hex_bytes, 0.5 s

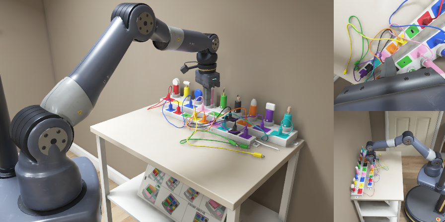R 153 374 1022, 5 100 0, -34 2 94, 0. Base. Camera 481, 0 37 93, 100 0 0

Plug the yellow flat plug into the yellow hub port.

80C9B18C37E89133ECFFF800800800
